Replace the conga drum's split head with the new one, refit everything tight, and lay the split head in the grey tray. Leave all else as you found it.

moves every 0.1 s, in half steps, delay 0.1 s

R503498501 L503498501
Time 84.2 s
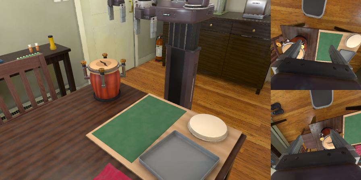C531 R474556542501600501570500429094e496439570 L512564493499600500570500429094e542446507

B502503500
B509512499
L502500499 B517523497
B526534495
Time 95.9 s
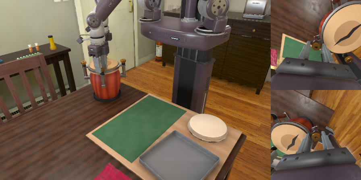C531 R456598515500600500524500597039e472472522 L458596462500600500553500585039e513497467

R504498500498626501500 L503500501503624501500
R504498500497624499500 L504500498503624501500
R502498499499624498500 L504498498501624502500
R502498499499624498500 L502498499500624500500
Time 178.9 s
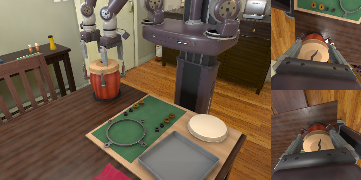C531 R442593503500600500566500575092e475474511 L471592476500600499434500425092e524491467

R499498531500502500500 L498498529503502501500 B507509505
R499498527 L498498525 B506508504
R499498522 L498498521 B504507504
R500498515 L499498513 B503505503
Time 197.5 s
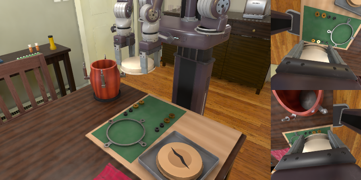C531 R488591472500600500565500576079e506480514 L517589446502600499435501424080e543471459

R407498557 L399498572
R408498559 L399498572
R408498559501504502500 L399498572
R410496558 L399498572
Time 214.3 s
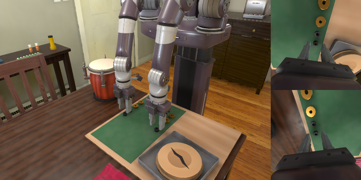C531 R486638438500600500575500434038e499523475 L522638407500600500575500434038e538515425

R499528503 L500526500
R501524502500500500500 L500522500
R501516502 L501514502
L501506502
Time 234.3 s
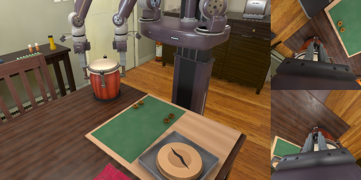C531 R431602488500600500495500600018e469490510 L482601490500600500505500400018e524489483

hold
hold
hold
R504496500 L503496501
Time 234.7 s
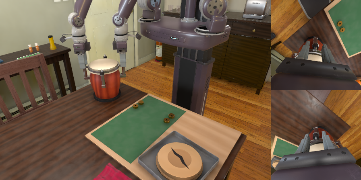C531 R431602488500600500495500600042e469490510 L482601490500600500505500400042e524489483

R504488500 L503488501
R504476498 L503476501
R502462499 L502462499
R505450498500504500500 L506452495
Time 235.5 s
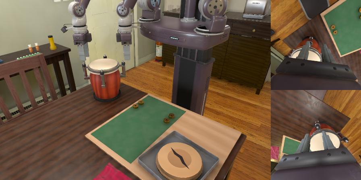C531 R437589484500600500513500599042e475482511 L490589483499600500515500401042e532479479

R606498444500578500500e535494486 L604504385499452498500e553476441
R611498446499580498500e557488475 L602510384499452498500e532490464
R617500448499580498500e532494483 L595520385499450498500e542496437
R619500447499580498500 L591526385499450498500
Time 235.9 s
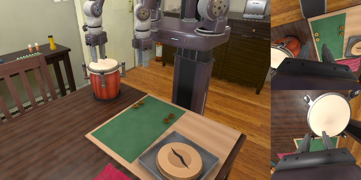C531 R458589472499600500564500577042e487478506 L510591460500600501547501412042e543473467

R621516448499580498500 L587536386497454499500
R620536450499580498500 L580546390497462499500
R606572459498580496500 L569562399497472499500
R587600465497580497500 L560578409497482499500
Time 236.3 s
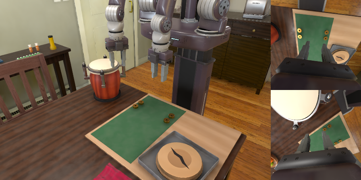C531 R479592463499600501593501537042e498478499 L525598439499600501570501428042e548476452

R567624472498580496500 L548596426
R551632477499580498500 L537608442
R538632483497580499500 L524616465
R530624484496578500500 L511616484
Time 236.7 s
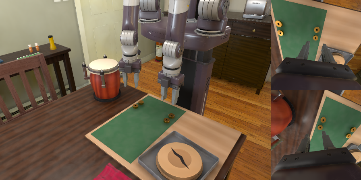C531 R495619456500600502596501473042e503495485 L536620422500600501575501434042e547492434

R525596487497564499500 L497592503
R519566489497550499500 L491562513
R513532494497528499500 L492530512
R504512500
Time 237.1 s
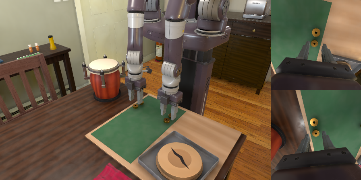C531 R499636453500600501578501438042e505513477 L535636421500600501575500434042e542510429

L498500501
hold
R501498502
L501498502
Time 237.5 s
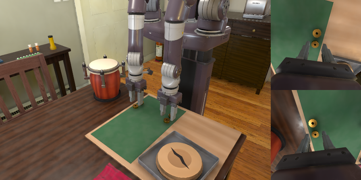C531 R500638452500600501575500434042e505515476 L535637422500600500575500434042e542511429

hold
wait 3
R499500503 L499498503
R497500503 L497498503
hold
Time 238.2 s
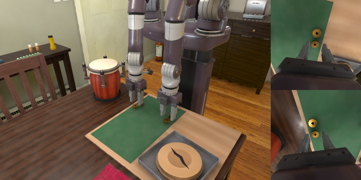C531 R500638452500600500576500435042e505515476 L535637422500600500575500434042e542511430

hold
hold
R496514502 L498514501
R494528501 L495530498
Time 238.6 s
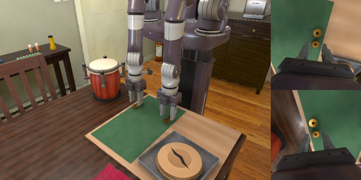C531 R499638453500600500576500435042e505515476 L534637422500600500575500434042e542511430

R496534500 L495536498
R498528501 L497530499
R501516502498500501500 L501516502
hold
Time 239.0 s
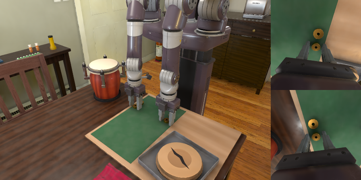C531 R498645453500600501576500434042e504521475 L533645421500600500575500434042e541518429

hold
hold
R498498501500500500479 L501498502500500500479
hold
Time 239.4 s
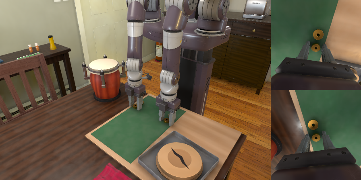C531 R499645453500600500576500434040e504522475 L534645421500600500575500434042e541519429

R501498502
hold
R501496502500500500492 L499496503
R501486502 L499484503500500500492
R499468503500498500500 L501468502
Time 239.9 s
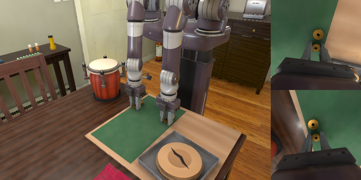C531 R498645452500600500576500434028e504522475 L534644421500600500575500434028e541519429

R492436510500480500500 L505438498
R483408516500458500500 L509408496
R477382521500436500500e493446519 L506384504e533396534
R471368524501420502500 L497374519
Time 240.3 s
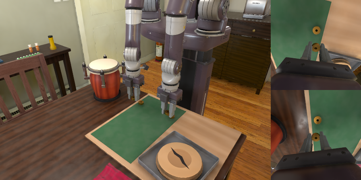C531 R496630454500600500587500451028e503510478 L535630420499600500575500434028e544507430

R463358525501410502500 L483374536499498498500
R454362529501408502500 L472382554501492497500
R435372531503408501500 L456396572502474499500
R421388538503408501500 L445412588502450499500
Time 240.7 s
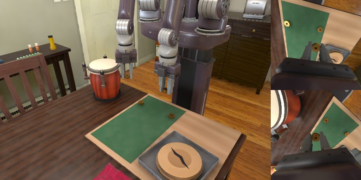C531 R490605458500600499600500504028e502487491 L532607427500600499577499436028e550485443

R400418545503408501500 L437428603502424499500
R383450552502408504500 L430442613502406499500
R376478556502408504500 L420456619503398501500
R378492555502408504500 L414466622503396501500
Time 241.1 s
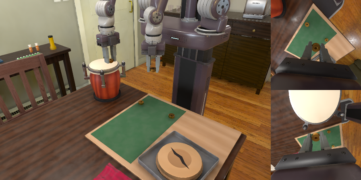C531 R467587468501600499571500570028e494476503 L517591450501600499599499489028e550474460

R383498557502410504500 L409478624501396502500
R388498559502408504500 L404486624501396502500
R396498557502408504500 L403492620501396502500
R407498557502410504500 L405496611502398504500
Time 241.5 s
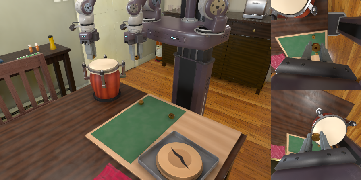C531 R446587478501600500522500597028e482479509 L500587471501600498586500551028e542475473

R435498547501424502500 L419498584502414504500
R464498532501444502500 L439500556503434501500
R487498515501468502500 L468500527503462501500
hold
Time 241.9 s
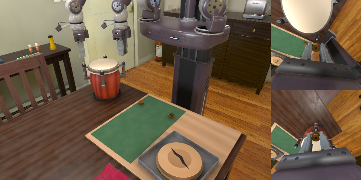C531 R431587488501600500466500594028e474481514 L482586490501600500537500593028e532481481

hold
L503498501
R503498501
hold
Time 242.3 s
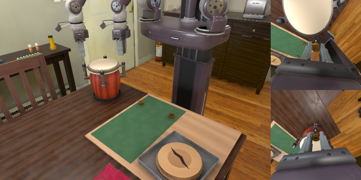C531 R431587488500600500464500593028e474481514 L482586490500600500535500594028e531482482

hold
R505496498
hold
R504498500
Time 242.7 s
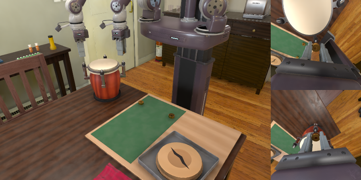C531 R431587488500600500464500593028e474481514 L481586490500600500535500594028e531482482

hold
hold
R502510499499500503490 L504512500499500498490
R501520497498500505500 L506524499498500496500
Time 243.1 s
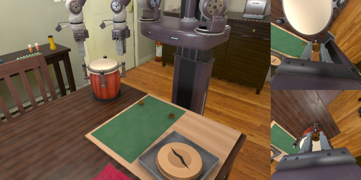C531 R431587488500600500464500593028e474481514 L481586490500600500535500594028e531482482

R501528497499500507500 L504532500498500495500
R504530498499500507500 L502530499498500495500
R504526500498500505500 L502526499
R503520501497500503500 L504520500499500498500
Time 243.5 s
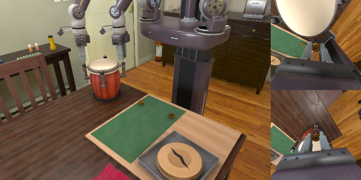C531 R431594488496600499464500593028e473484513 L482593490505600499535500594028e528486483

R500512500 L506512499
R499506498 L508506499
R502506499502500495500 L504508498501500506500
R504510500505500491500 L502512499502500510500
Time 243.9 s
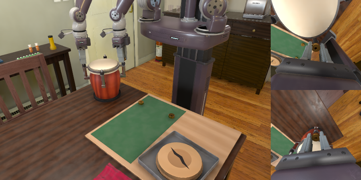C531 R431597488496600498464500593028e472486512 L482596490504600498535500594028e526488483

L502508499503500507500
R504502500501500497500 L502504499502500504500
hold
hold
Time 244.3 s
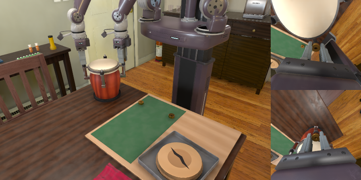C531 R431598488499600500465500593028e470488511 L482597490500600499535500594028e527488483

R503504501499550498500 L503504501501550502500
R503504503499600498500 L503504501503600501500
R503504503499622498500 L503504501502622499500
R503504503497626499500 L503504501502626499500
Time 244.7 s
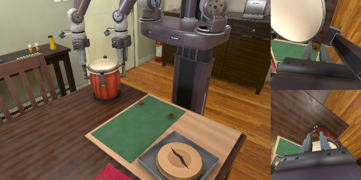C531 R431598488499600500497500600028e470488511 L482597490500600500564501577028e527488483

R503504503497626499500 L503504501502626499500
R503504503497626499500 L504504500502626499500
R504504500497626499500 L504504500501626497500
R504504500497626499500 L504504500501626497500
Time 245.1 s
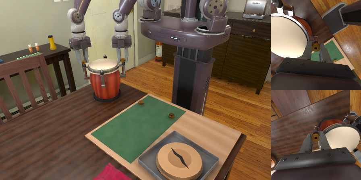C531 R431598488500600501583500556028e470488511 L482597490499600500599501487028e527488483

R504504500497626499500 L504504500501626497500
R504504500497626499500 L504504500499626498500
R504504500497626499500 L504504500499626498500
R504504500497626499500 L504504500501626497500
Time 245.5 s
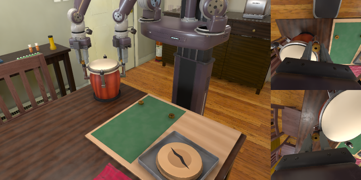C531 R431598488500600501598500480028e470487511 L482597490499600500561500421028e527488483

R504504500497626499500 L504504500501626497500
R504504500497626499500 L504504500499626498500
R504504500497626499500 L504504500500626500500e502506499
R504504498497626499500 L504504498500626500500
